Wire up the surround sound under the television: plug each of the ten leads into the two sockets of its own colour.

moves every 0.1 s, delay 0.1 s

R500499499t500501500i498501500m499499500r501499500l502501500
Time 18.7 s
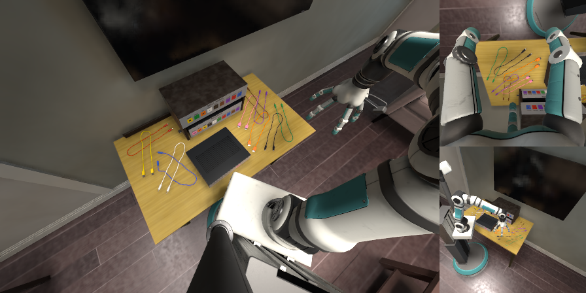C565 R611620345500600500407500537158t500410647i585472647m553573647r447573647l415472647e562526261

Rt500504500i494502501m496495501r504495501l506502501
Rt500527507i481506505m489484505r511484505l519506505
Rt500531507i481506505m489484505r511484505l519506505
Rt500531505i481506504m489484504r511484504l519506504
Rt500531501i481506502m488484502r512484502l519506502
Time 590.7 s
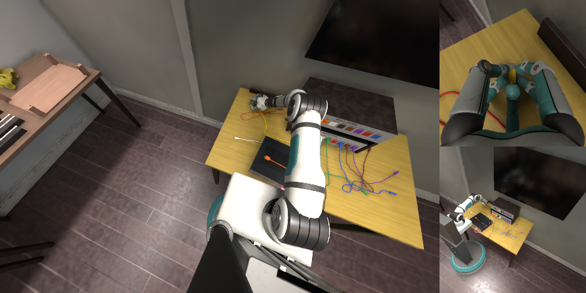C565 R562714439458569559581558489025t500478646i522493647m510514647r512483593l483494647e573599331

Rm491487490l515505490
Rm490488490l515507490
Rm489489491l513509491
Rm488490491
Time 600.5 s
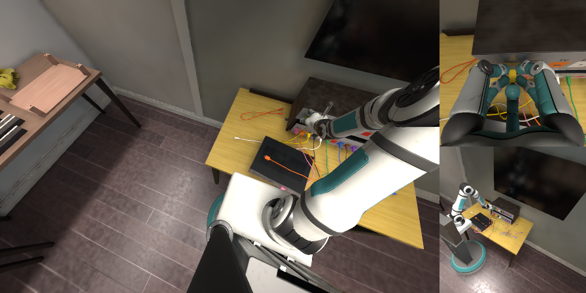C565 R623669371521569570528564428022t500478646i522493647m509509644r512483593l488495645e580538285

R501499506501504502500
R502498508
R502499506
hold
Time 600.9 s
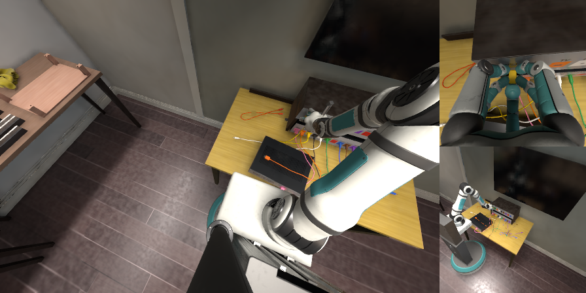C565 R623668372522569569524565428021t500478646i521493647m508510644r512483593l487496645e580538286

R501500502
R501500501t500501500
R501500501t500500501
hold
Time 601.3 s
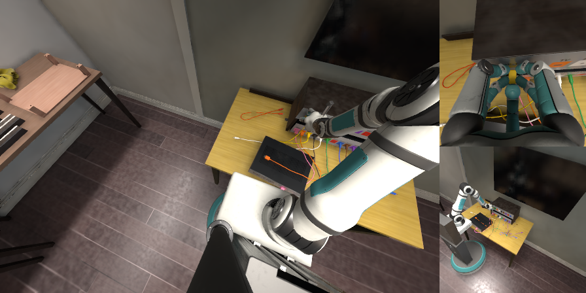C565 R623669372522569569525565428021t500478646i521493647m508510644r512483593l487496645e580538285

Rt500499500
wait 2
Rm505506500l492498500
hold
Rm505506500l492497500
R500500500t500499501m505507499l494497500
Rm502503499l499499500
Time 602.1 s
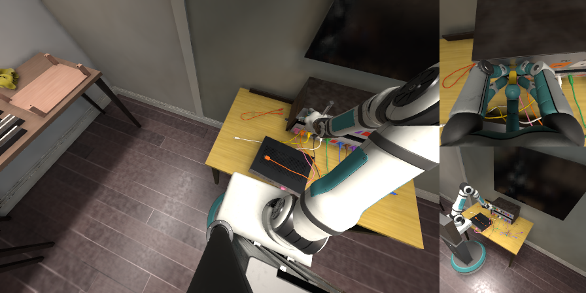C565 R623668372522568569525565428025t500479646i521494646m512515643r512483593l480493645e580538285

Ri501499501m500501500l502501500
hold
hold
hold
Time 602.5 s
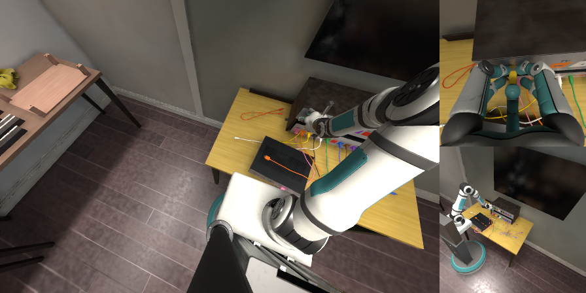C565 R623668372522568569525565428026t500479646i521494646m513517643r512483593l480494645e580538285

R497503492497498494500
R494505486495496490500
R495503489496497493500m499499501l501500501
R498500495i500500499m498498502
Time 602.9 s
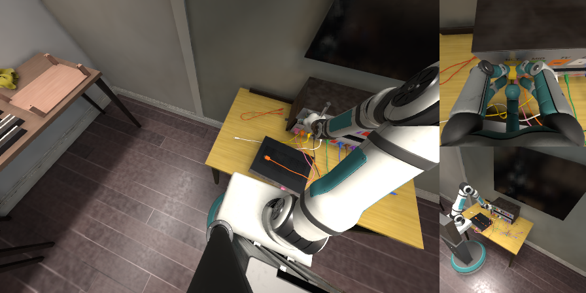C565 R622670368526569567533559426027t500478647i522493647m513517643r512483593l481494645e578537284

Rl501500501
Rm499499502
Rm499499501
hold
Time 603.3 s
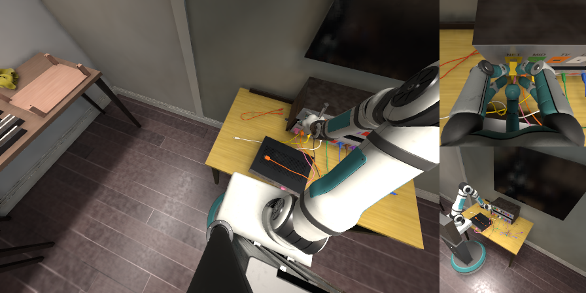C565 R621670368526570567533558426026t500478647i521493646m511515646r512483593l482494646e578537284

hold
R500499499500500499500
hold
hold
Rm497497501l505502501
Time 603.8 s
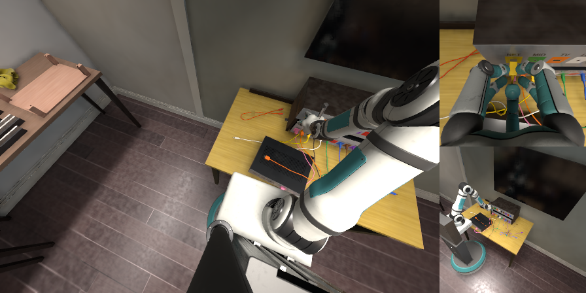C565 R621670368527569567534558426025t500478647i521493646m511515646r512483593l482494646e578537285

Rm492490495l512504496
Rm492489494l513504495
Rm491488492l514505492
Rm492489493l514505492
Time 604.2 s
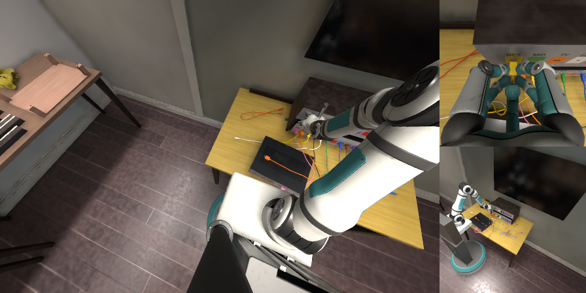C565 R621670368527569567534558426019t500478647i522493646m506508643r512483593l491497644e578537285

Rm491489492l514505490
Rm491489491l514506490
Rt500501499
Rt500502498
Rt500503497
Rt500504497
hold
